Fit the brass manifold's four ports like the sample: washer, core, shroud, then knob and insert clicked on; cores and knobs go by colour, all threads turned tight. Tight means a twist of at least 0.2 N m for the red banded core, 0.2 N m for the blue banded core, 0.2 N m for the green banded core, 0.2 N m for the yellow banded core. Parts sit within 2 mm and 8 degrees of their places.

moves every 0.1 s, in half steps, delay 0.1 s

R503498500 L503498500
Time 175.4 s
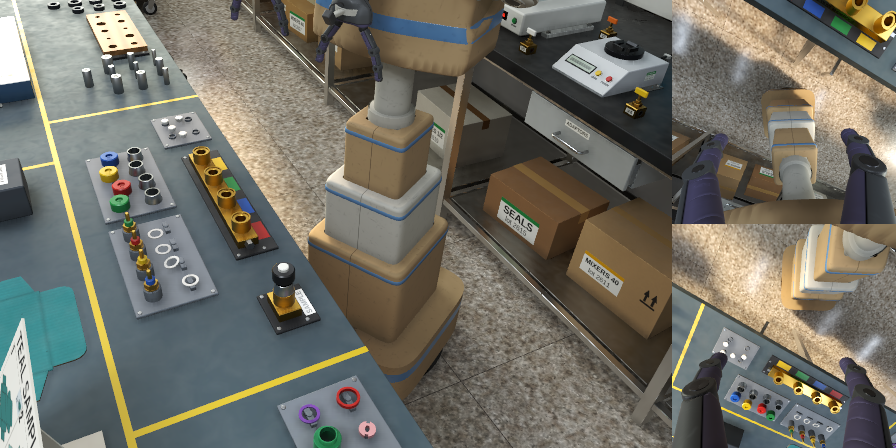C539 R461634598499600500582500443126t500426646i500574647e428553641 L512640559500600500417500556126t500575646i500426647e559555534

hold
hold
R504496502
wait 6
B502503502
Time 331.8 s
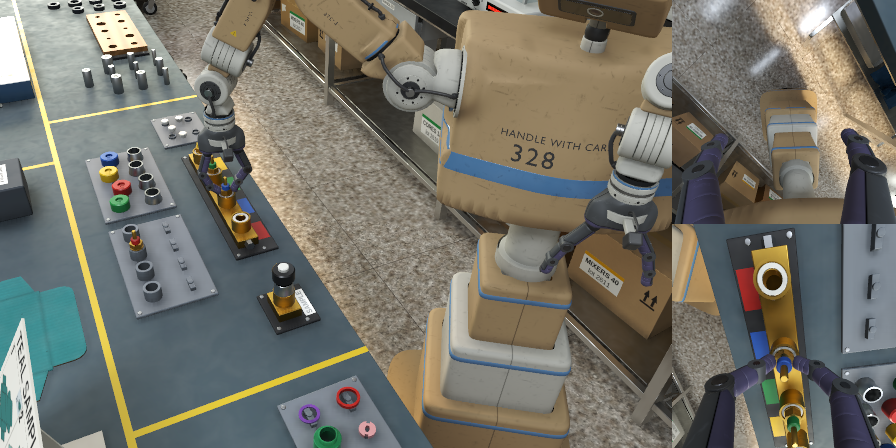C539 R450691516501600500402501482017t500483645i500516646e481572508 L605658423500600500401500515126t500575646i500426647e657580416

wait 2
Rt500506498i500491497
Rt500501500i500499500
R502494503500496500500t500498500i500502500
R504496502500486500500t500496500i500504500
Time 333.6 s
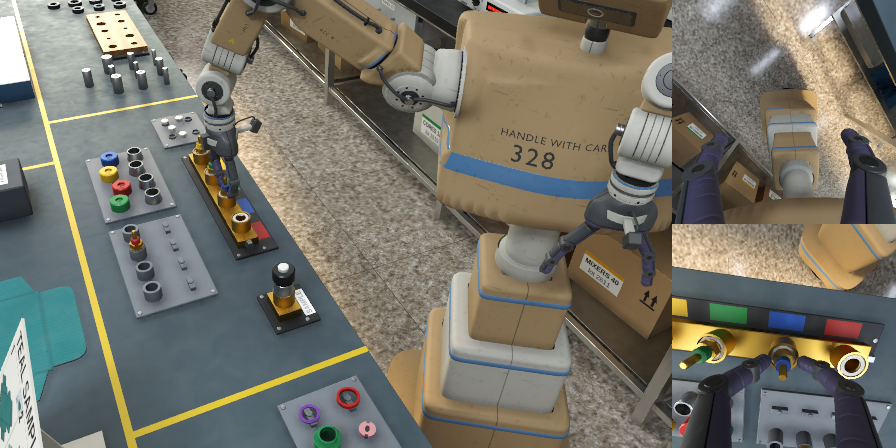C539 R450691516500600500568500426030t500477646i500523646e478575493 L605658423500600500401500516126t500575646i500426647e657580416

R501498502500388500500
R504496502500388500500e492514476
R504496502500388500500
R503498500500390500500
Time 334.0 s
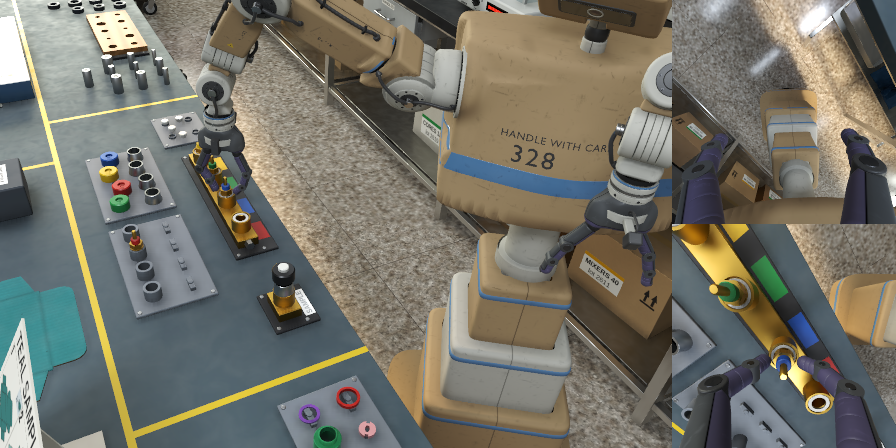C539 R450691516500600500600500492030t500477646i500523646e477577490 L605658423500600500401500515126t500575646i500426647e657580416

R501498502498388501500
R502496503498388501500e493520480
R504496502500388500500
R503498500500396500500
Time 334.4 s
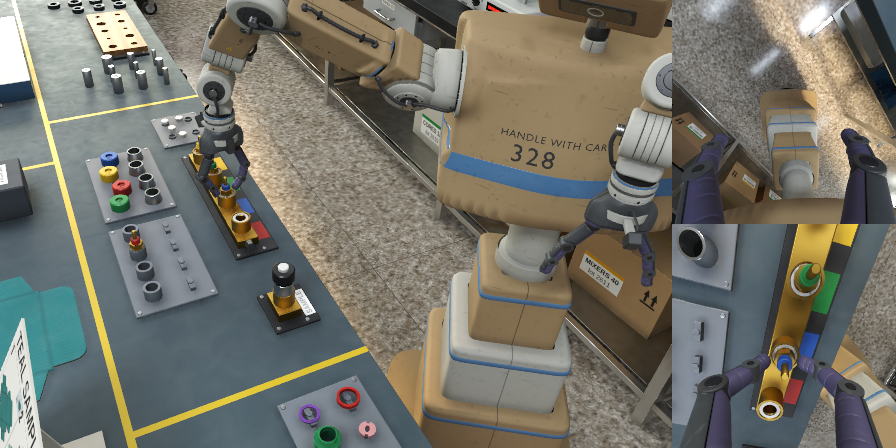C539 R450691516500600500565500576030t500477646i500523646e476581484 L605658423500600500401500516126t500575646i500426647e657580416

R501498502500434500500
R502496503
hold
hold
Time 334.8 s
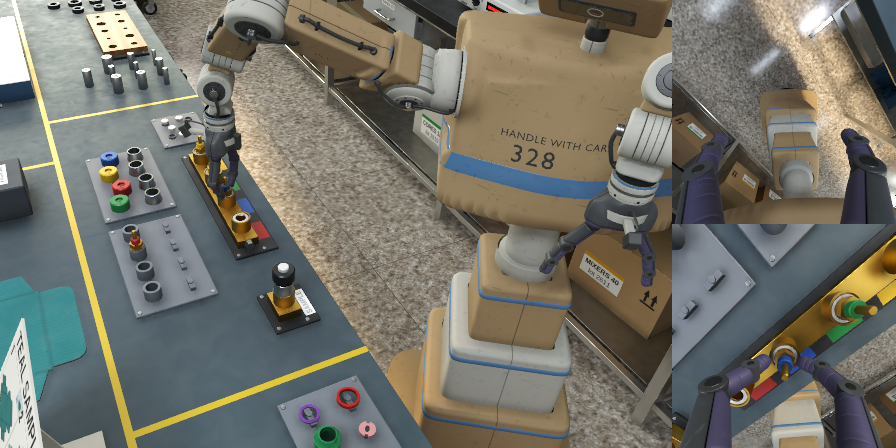C539 R450691516500600501530499595030t500477646i500523646e475582483 L605658422500600500401500516126t500575646i500426647e657580416

Rt500504500i500496500
hold
Rt500504500i500496500
Rt500504500i500496500
Rt500504500i500496500
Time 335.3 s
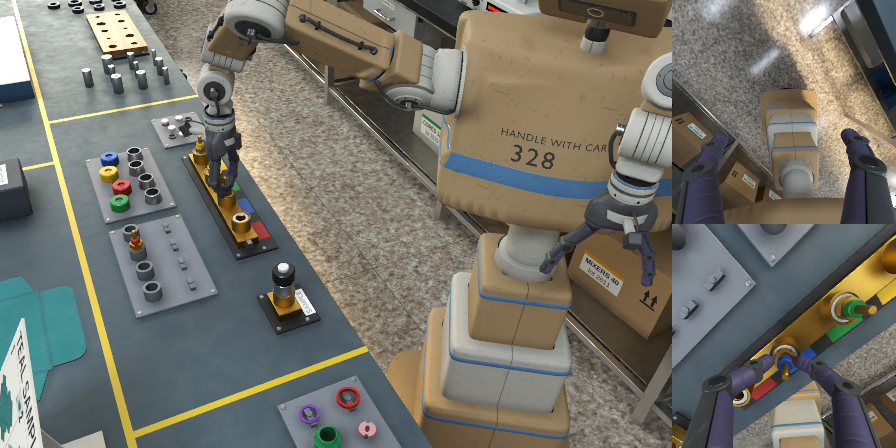C539 R450690516500600500531500595022t500481646i500519646e475582483 L605658422500600500401500515126t500575646i500426647e657580416

Rt500504500i500501500
Rt500504499i500493498
Rt500515494i500477490
Rt500524487i500462479
Rt500527485i500459475
R503496500500506500500t500528485
R502496503500544500500t500527485
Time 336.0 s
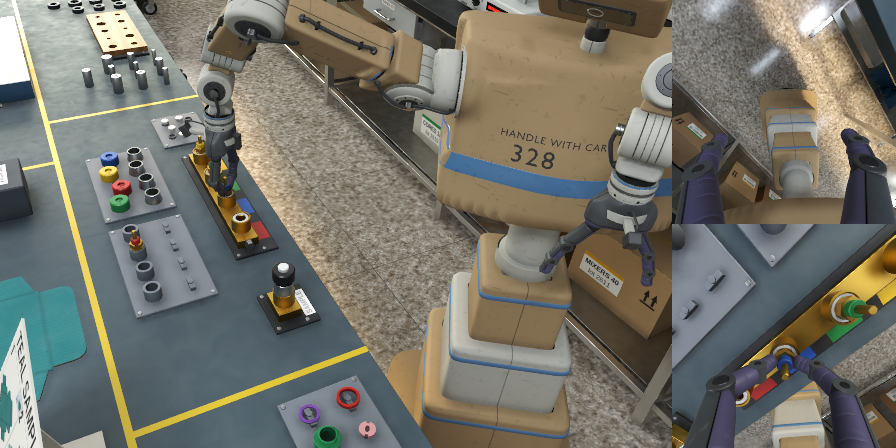C539 R450691516500600500531500595015t500485645i500517646e475582483 L605658423500600500401500516126t500575646i500426647e657580416

R502496503498584501500
R502496503498602501500e502490516
R504496502500606500500
R504496502500604500500
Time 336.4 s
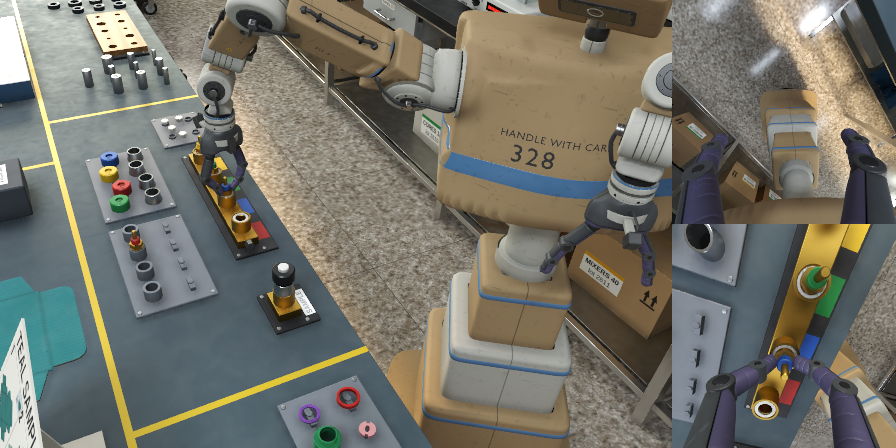C539 R449691516500600500581500559015t500485645i500516646e476580486 L605658423500600500401500516126t500575646i500426647e657580416

R504496502500604500500
R504496502500606500500e502492516
R504496502500604500500
R504496502500606500500
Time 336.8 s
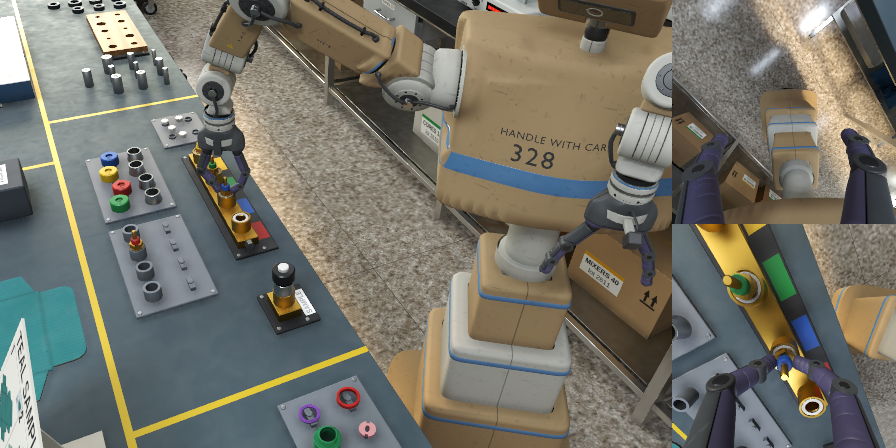C539 R449691516500600500596500474015t500485645i500516646e477576491 L605658422500600500401500516126t500575646i500426647e658580416

R504496502500604500500
R506496501500604500500e503494518
R506496501500606500500
R506496501499606498500
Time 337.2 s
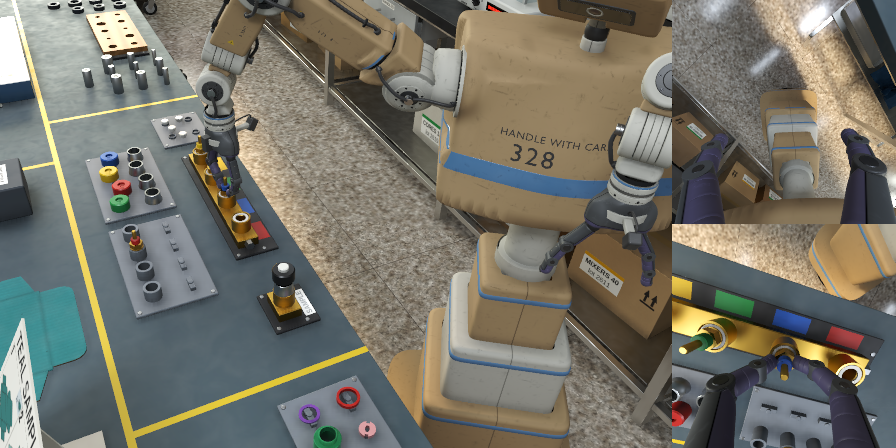C539 R449691516500600500549500413015t500485645i500516646e478574495 L605658423500600500401500516126t500575646i500426647e658580416

R506496501499606498500
R504496499500606500500e503496518
R504496499500598500500
R504496499500562500500
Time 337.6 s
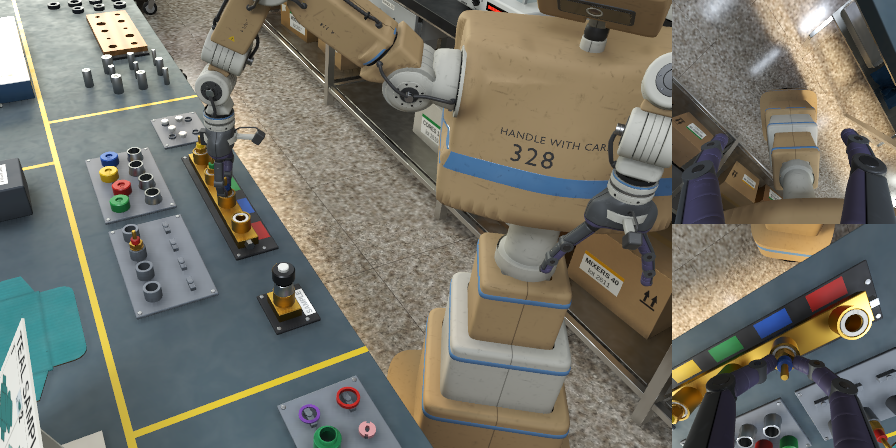C539 R449691516500600500474500404015t500485645i500516646e479573500 L605658423500600500401500516126t500575646i500426647e658580416

R504496499500522500500
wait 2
Rt500521490i500468484
Rt500507497i500488496
Rt500499500i500501500
Rt500497500i500503500
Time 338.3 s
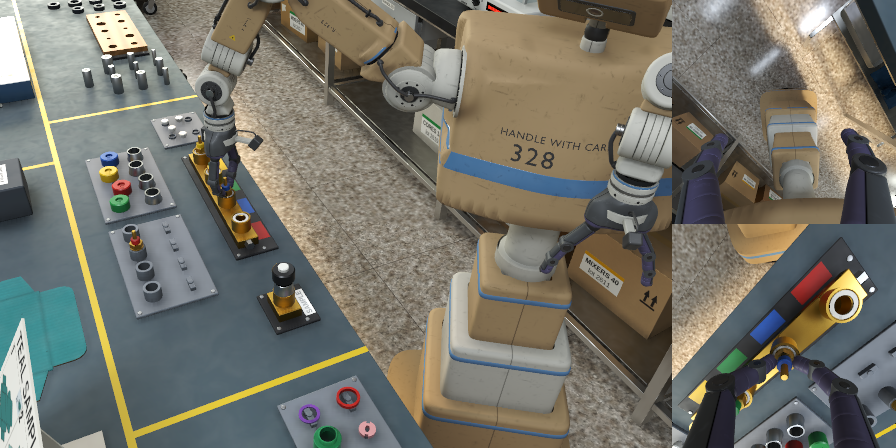C539 R449691516500600500465500406017t500483645i500517646e480572501 L605658422500600500401500515126t500575646i500426647e658580416

Rt500496500i500505500
Rt500493500i500507500
Rt500493500
Rt500495500
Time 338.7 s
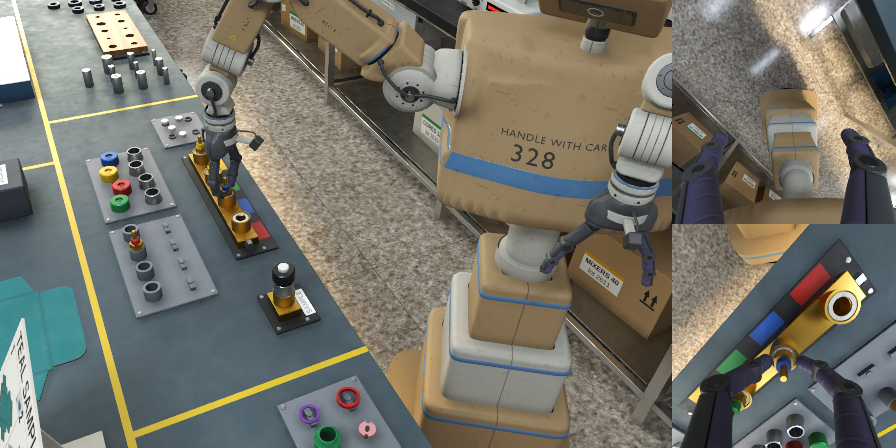C539 R450691516500600500464500407031t500476646i500523646e480572501 L605658422500600500401500515126t500575646i500426647e657580416

Rt500498500
hold
R501494502
R501484502
R504474502
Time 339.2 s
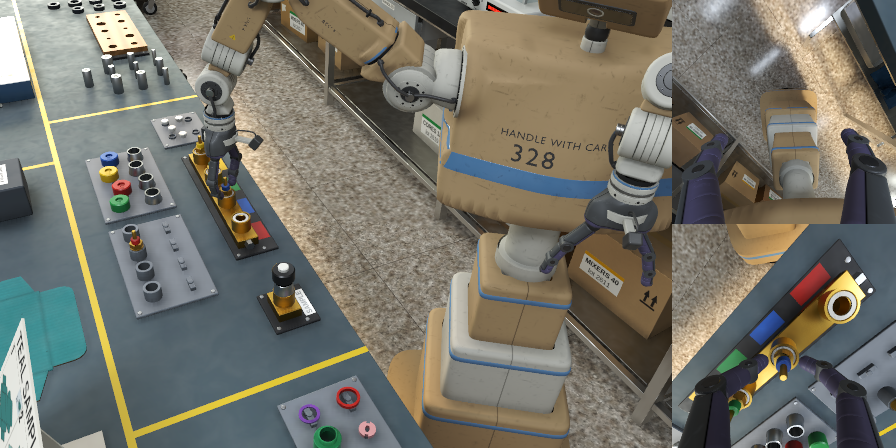C539 R450690516500600500464500407035t500474646i500525646e480572501 L605658423500600500401500516126t500575646i500426647e657580416

R504464502
R500458500500496500500
R490452490500476500500
R477450475500452500500e513486470
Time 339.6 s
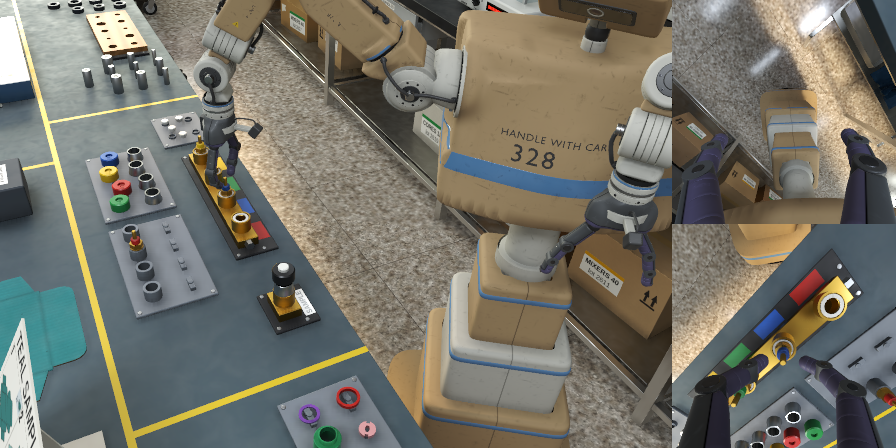C539 R449683515500600500468500405035t500474646i500525646e483568500 L605658423500600500401500515126t500575646i500426647e657580416

R454462452499430498500e499504461
R433478433500414500500e482524459
R425496421500408500500e470540460
R421506417498406501500e464552462
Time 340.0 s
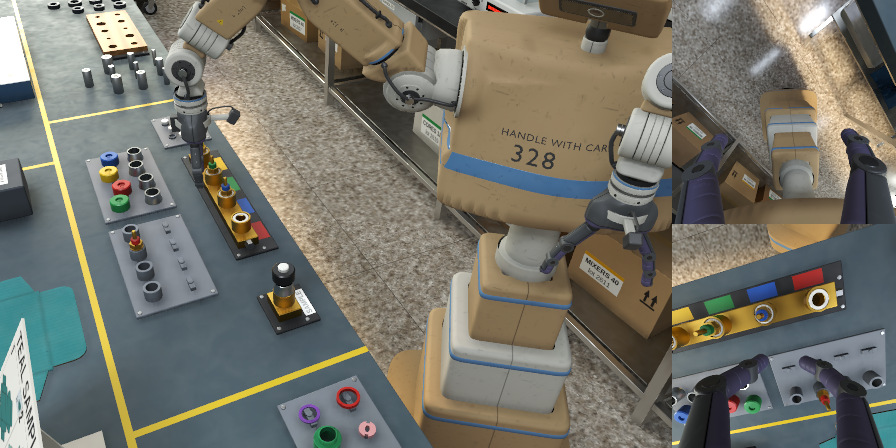C539 R437676503500600501524501403035t500474646i500525646e484568492 L605658422500600500401500515126t500575646i500426647e657580416

R421514417498408501500
R422518418498406501500
R436522433498406501500
R448524446498408501500
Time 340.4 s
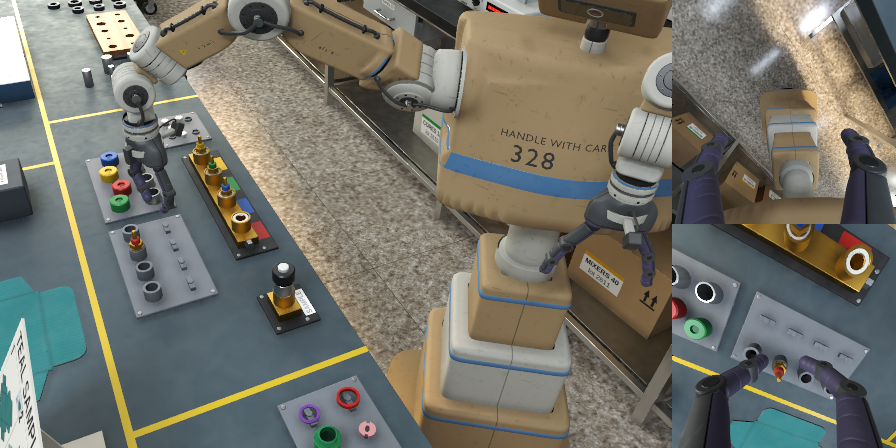C539 R419680485501600501582499442035t500474646i500525646e475581485 L605658422500600500401500516126t500575646i500426647e657580416

R465522463498422501500
R479518478497440502500
R491514492497466502500
R499508498
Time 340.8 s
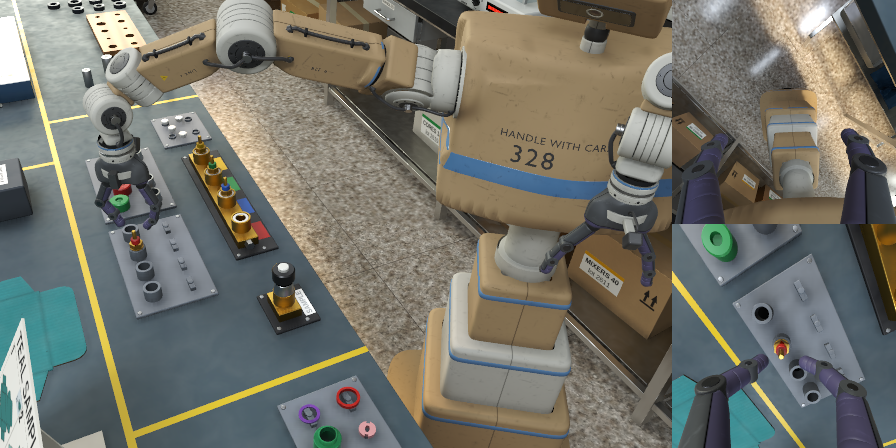C539 R411686478501600500600499493035t500474646i500525646e470595483 L605658423500600500401500516126t500575646i500426647e658580416

R503502500
hold
R502496503500500500500
hold
hold
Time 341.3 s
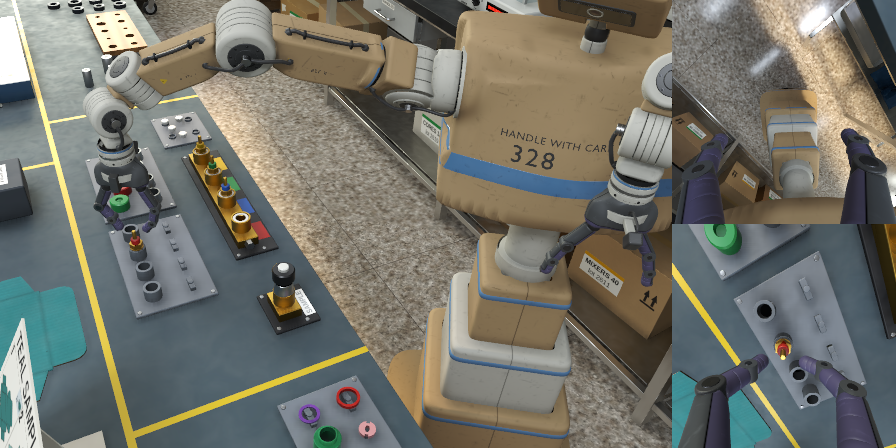C539 R411687477501600500600499494035t500474646i500525646e469596483 L605658422500600500401500516126t500575646i500426647e658580416

R504514505
R504532505501500502500
R502538503
R503534500
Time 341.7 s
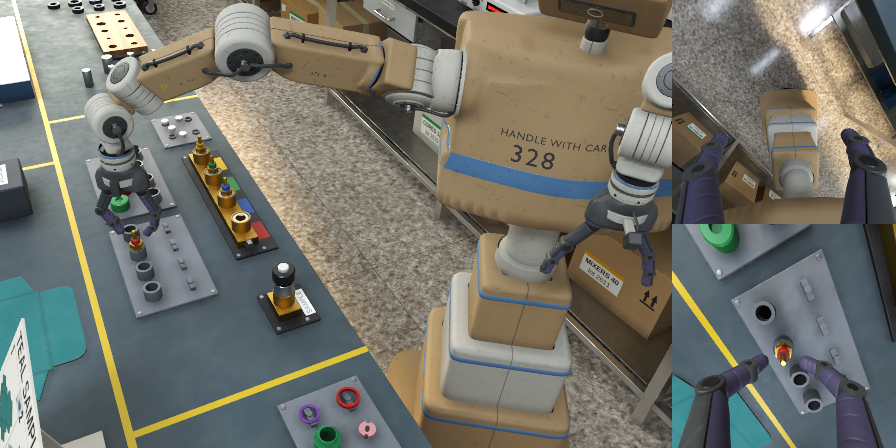C539 R411692478500600501600500494035t500474646i500525646e468599483 L605658423500600500401500516126t500575646i500426647e658580416

R504524502
R504512502
R504502502
hold
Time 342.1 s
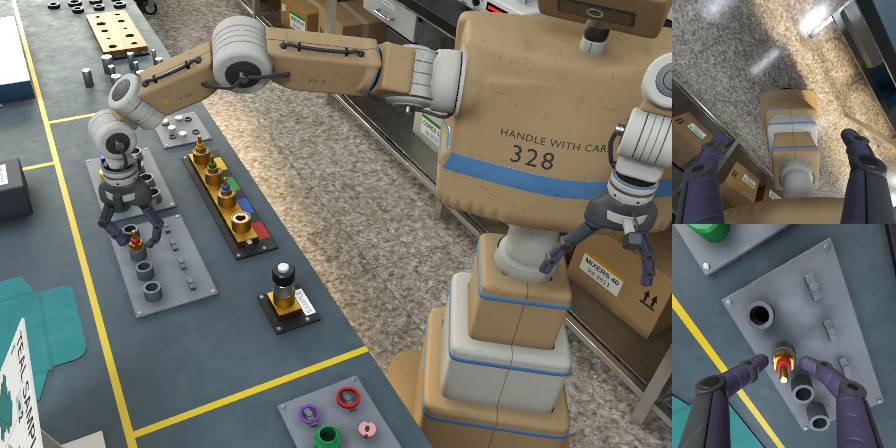C539 R411697478500600501600500494035t500474646i500525646e468602483 L605658423500600500401500516126t500575646i500426647e658580416

hold
Rt500504500i500495500
hold
Rt500504500
Rt500504500i500495500
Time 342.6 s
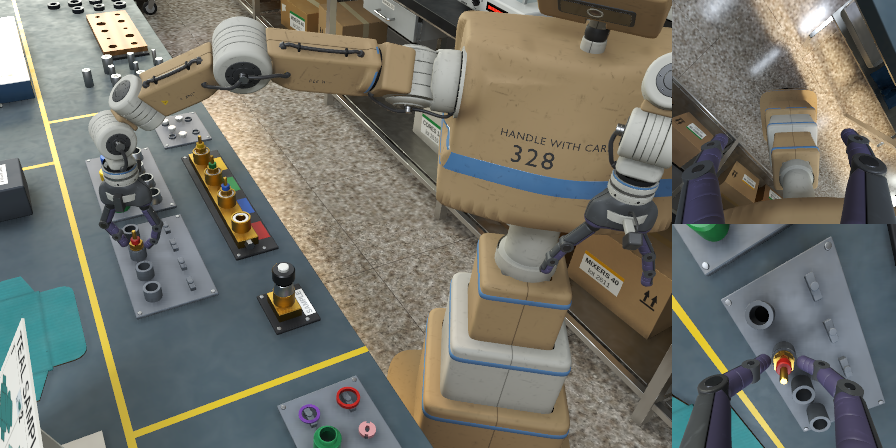C539 R411697478500600500600500494027t500478646i500521646e468602483 L605658422500600500401500515126t500575646i500426647e658580416

Rt500504500i500495500
Rt500504500
Rt500504500i500495500
Rt500501500i500498499
Rt500506498i500490496
Rt500512495i500481492
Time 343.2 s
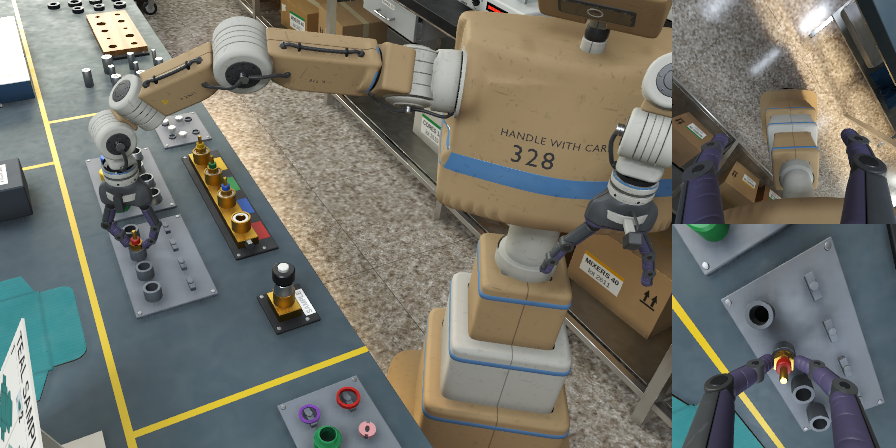C539 R411697478500600500600500494019t500482646i500517646e468602483 L605658422500600500401500516126t500575646i500426647e658580416

Rt500516493i500476489
Rt500514494
R501490502t500514494i500476489
R502482503498500501500
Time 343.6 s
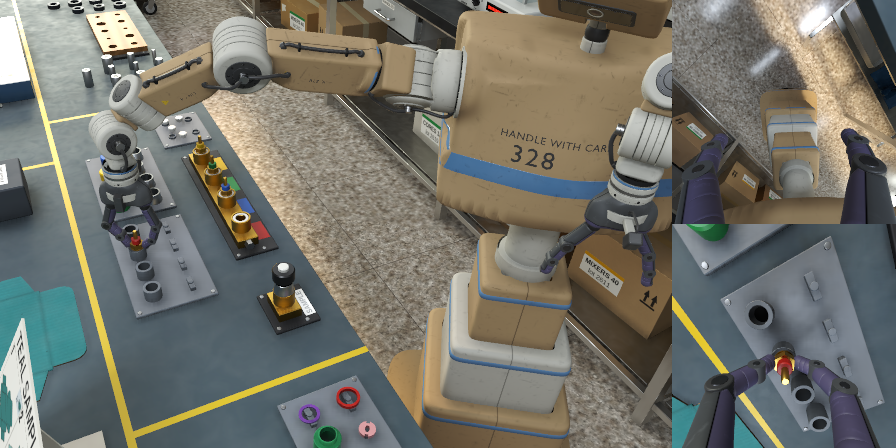C539 R411697478500600500600500494016t500484645i500517646e468602483 L605658422500600500401500516126t500575646i500426647e658580416

R502472503
R504464502
R511464504500484500500
R523466508500458500500
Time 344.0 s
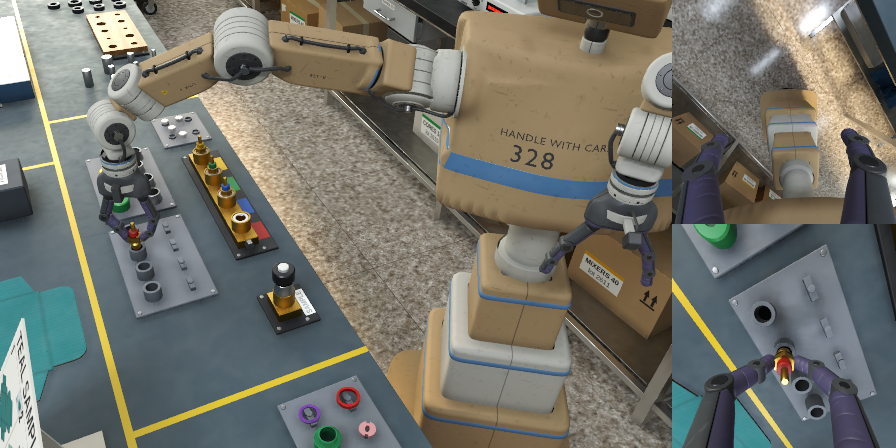C539 R411691478500600500600500499016t500484645i500516646e469597483 L605658423500600500401500516126t500575646i500426647e658580416

R539472516500430500500e513482470
R554476522502404499500e518482457
R565478524500392497500e524478452
R569478526499390498500e529470459
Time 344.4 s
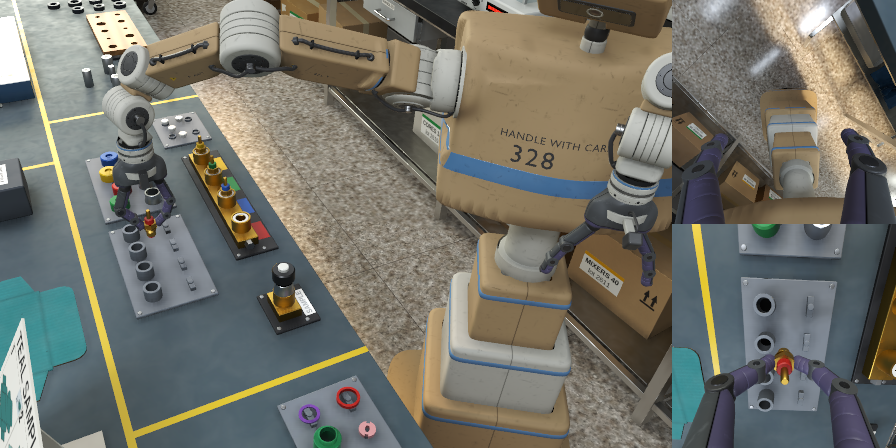C539 R422686482500600500580500561016t500483645i500516646e474591474 L605658422500600500401500515126t500575646i500426647e658580416

R573480528500388500500e532464466
R574482530500386500500e531464472
R574482530502386499500e529468479
R573486528502388499500e526476481
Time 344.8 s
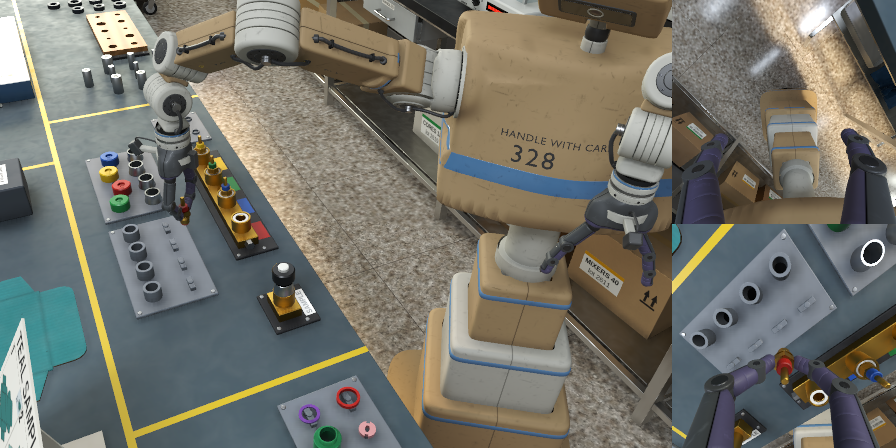C539 R435683487499600499517501599016t500483645i500516646e480584468 L605658422500600500401500516126t500575646i500426647e657580416

R570488528500392497500e523484481
R567490527500396497500e518496477
R561494525502400499500e508546450
R555498521500398500500e497592435
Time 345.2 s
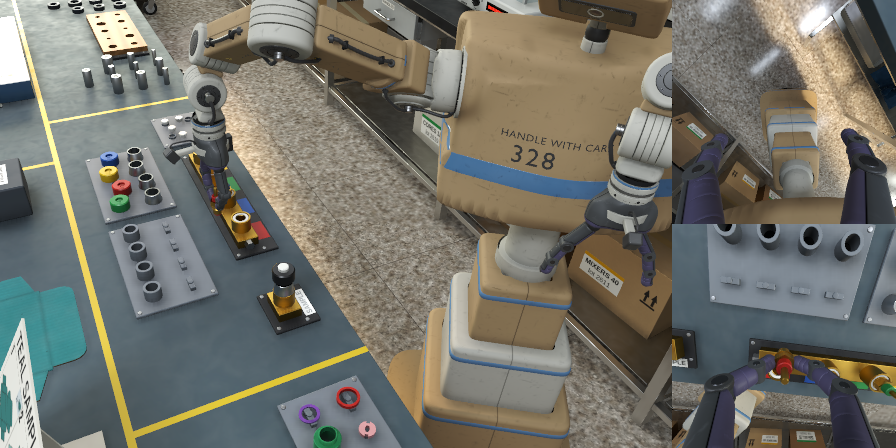C539 R450681492500600499441500581016t500483645i500516646e485580462 L605658423500600500401500516126t500575646i500426647e657580416

R545500517499400498500e492580459
R531504515499412498500
R522506513499430498500
R515508507499458498500e498500501
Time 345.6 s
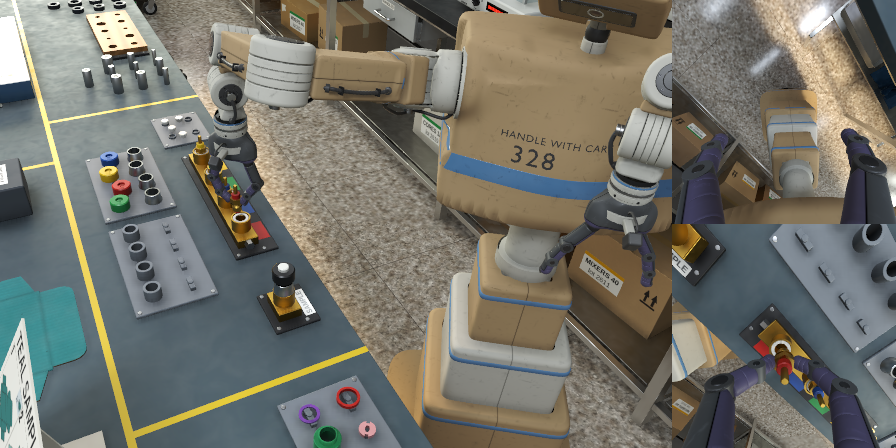C539 R459682496500600499402500518016t500483645i500516646e485594453 L605658423500600500401500516126t500575646i500426647e657580416

R506508501e500496500
R503504500e500498500
Re501494502
hold
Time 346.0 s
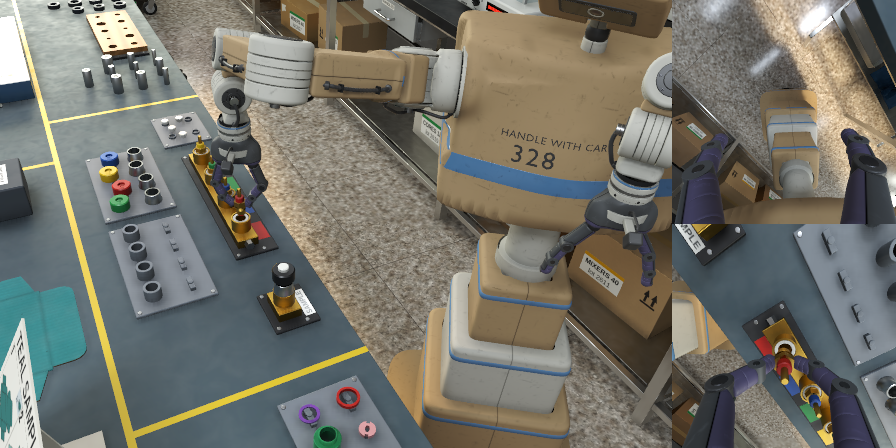C539 R459684495500600499401500513016t500483645i500516646e484593454 L605658422500600500401500515126t500575646i500426647e657580416

R502496503
hold
hold
R501506502503500500500
R500514503e500500500
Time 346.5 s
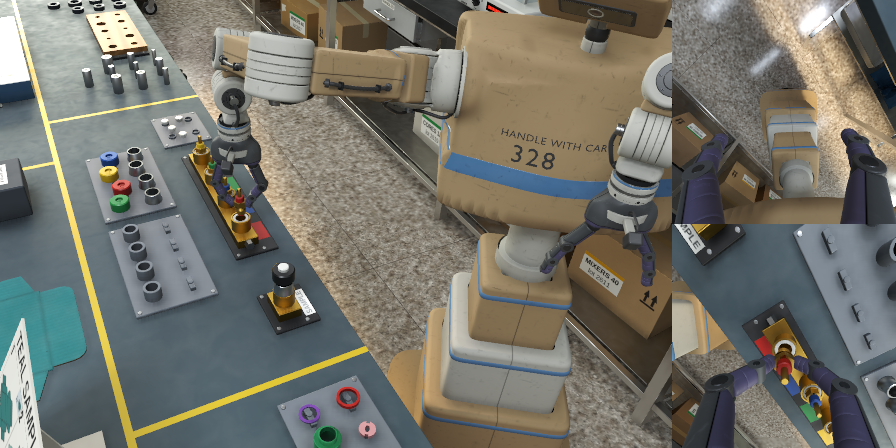C539 R459684495500600499401500513016t500483645i500516646e484593454 L605658422500600500401500516126t500575646i500426647e657580416

R500518500e498496504
R503518500e496498505
R504516502e496498505
R504510502e498496504
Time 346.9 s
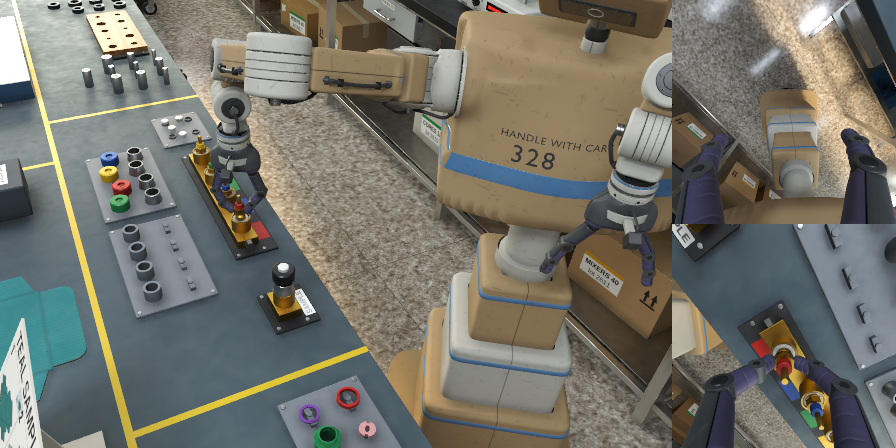C539 R459689495500600500401500513016t500483645i500516646e484593455 L605658423500600500401500516126t500575646i500426647e657580416

R501504502e499492506
R501500502e499490506
R503498500e501494502
Re500498500
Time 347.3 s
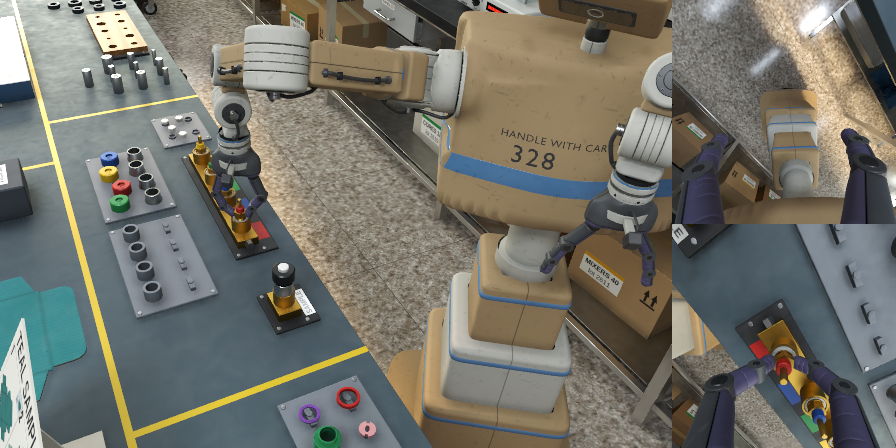C539 R459690496500600500401500513016t500483645i500516646e483591457 L605658423500600500401500515126t500575646i500426647e657580416

hold
hold
R501498502500546500500e501458529
R501498502501594502500t500513495i500479491e502420563
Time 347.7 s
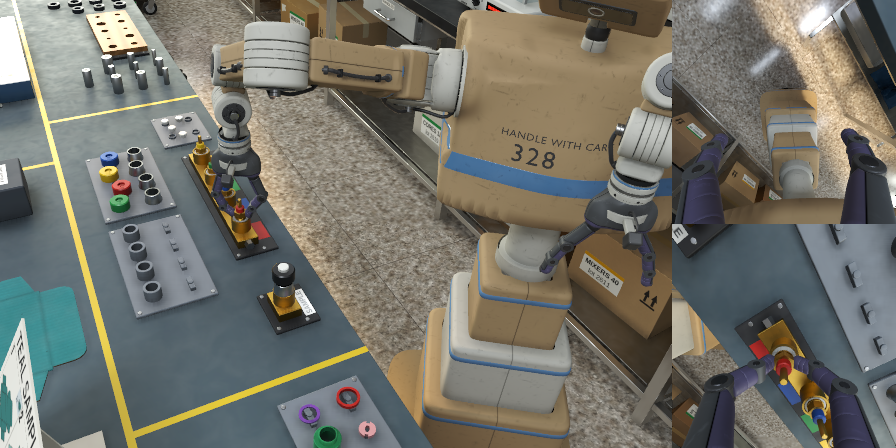C539 R459690496500600501401500517016t500483645i500516646e483587459 L605658422500600500401500516126t500575646i500426647e657580416

R502498503500612503500e501434562
R502498503500612500500t500512495i500480492
R503498500500614500500
R503498500501614502500i500481492e500492513
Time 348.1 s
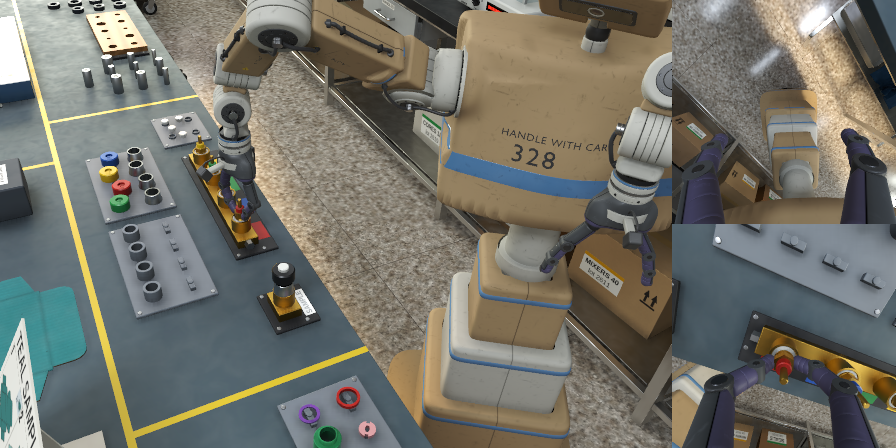C539 R459690496500600500437500578016t500483645i500516646e484578468 L605658423500600500401500516126t500575646i500426647e657580416

R504498502501614502500
R504498502498612501500e498494514
R503498500498612501500
R503498500500614500500
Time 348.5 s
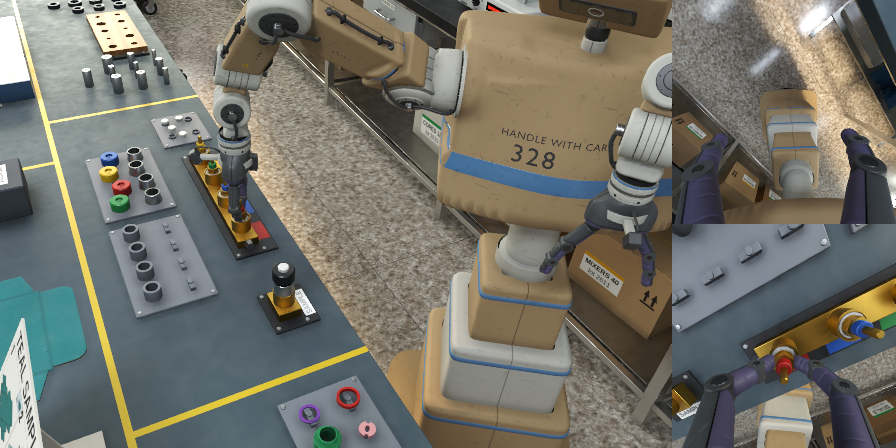C539 R459690496500600501517499599016t500483645i500516646e484575471 L605658422500600500401500516126t500575646i500426647e657580416

R503498500500612500500e498494514
R503498500498614501500
R503498500498612501500
R503498500500610500500e498496511
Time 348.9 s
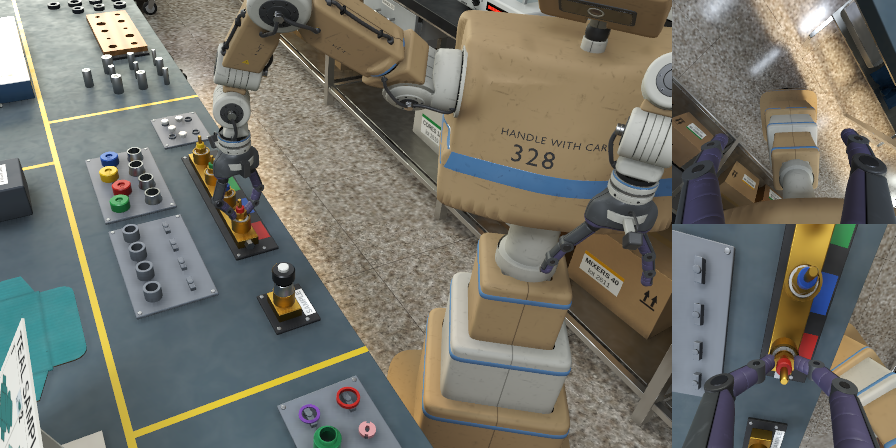C539 R459690496500600500586500551016t500483645i500516646e484573475 L605658423500600500401500516126t500575646i500426647e657580416

R503498500500610500500
R503498500501612502500
R502498499501612502500e498496514
R502498499498610501500
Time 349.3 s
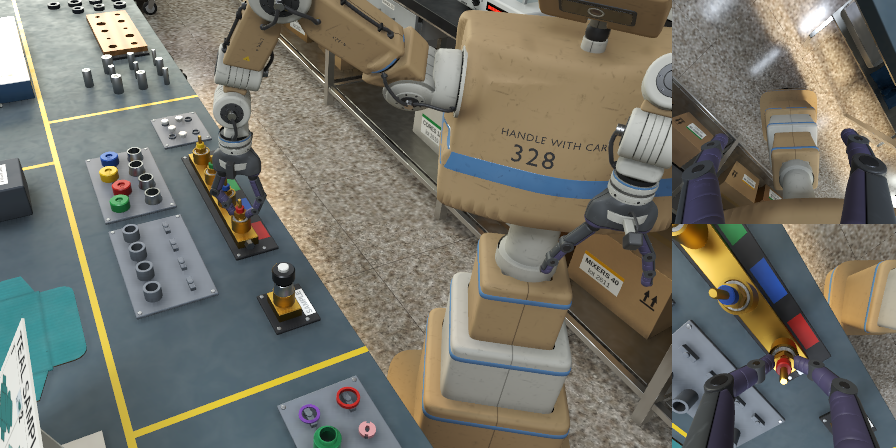C539 R460691496500600501591500459016t500483645i500516646e484571480 L605658422500600500401500515126t500575646i500426647e657580416

R500498500498612501500e498498514
R500498500500614500500
R500498500501612502500
R500498500500612503500e497496517
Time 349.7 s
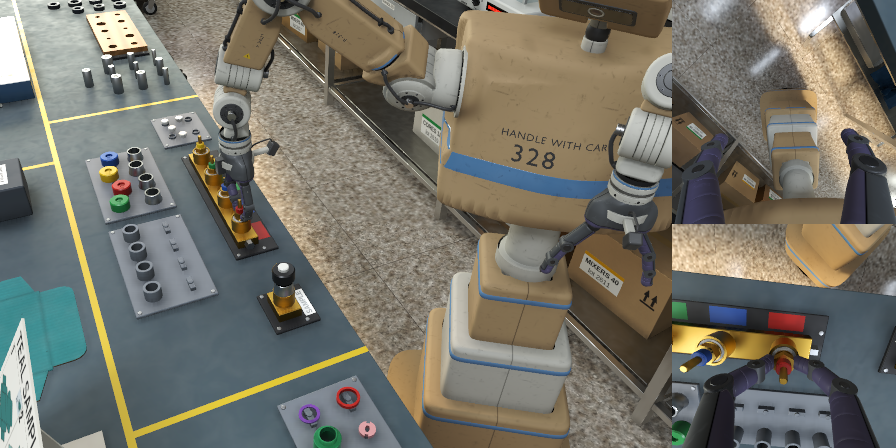C539 R460691496501600501540500408016t500483645i500516646e484570482 L605658423500600500401500516126t500575646i500426647e657580416

R500498500498610501500
R501498502500610500500e497500517
R501498502500612500500t500512496i500482493
R501498502501614502500e496500515
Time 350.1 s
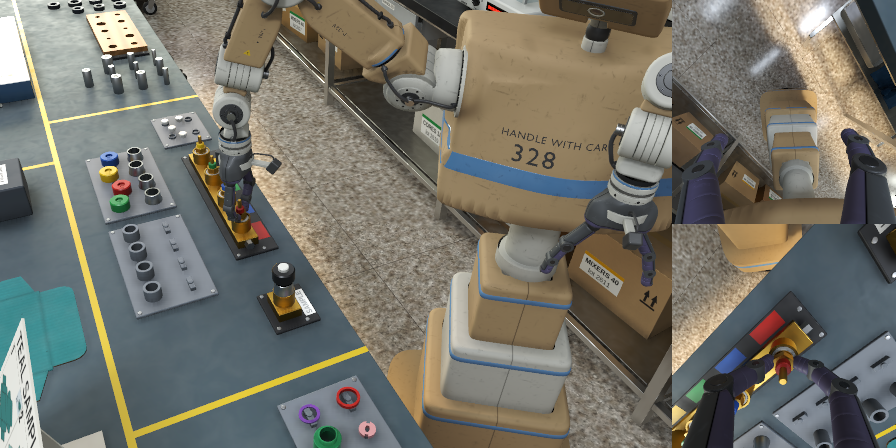C539 R460691495500600501448501415016t500483645i500516646e484569488 L605658423500600500401500516126t500575646i500426647e657580416

R500498503500610503500
R500498503498604501500e496498545
R501498502500566500500e498500544
R502498503
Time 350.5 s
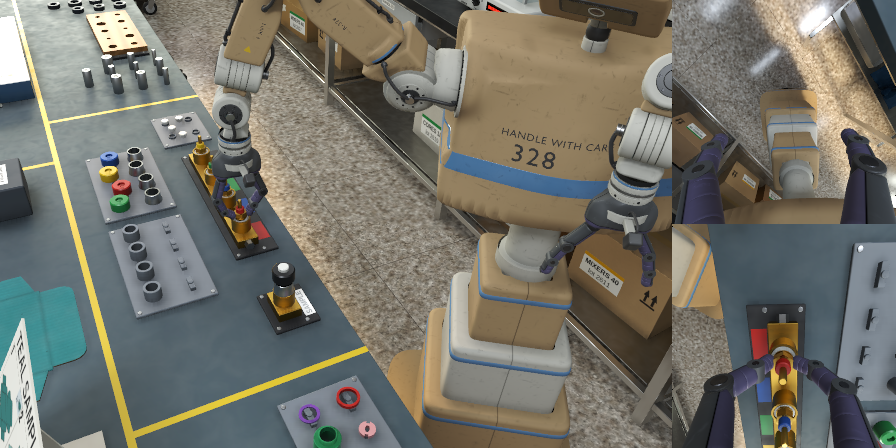C539 R459691495500600500403500476016t500482646i500515646e483568495 L605658422500600500401500516126t500575646i500426647e657580416

hold
hold
Rt500507498i500491497
R501498502498498501500t500499500i500499500e496502511
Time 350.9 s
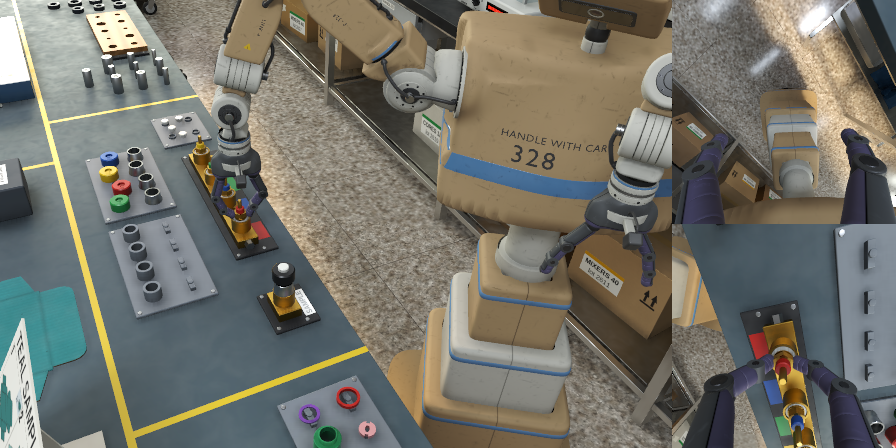C539 R459691495500600501402500480017t500482646i500515646e483568496 L605658422500600500401500515126t500575646i500426647e657580416

R501498502498496501500t500498500i500502500e496502518
R502498503500488500500t500496500i500504500e497504512
R502498503500452500500i500504500
R503496500500412500500t500497500
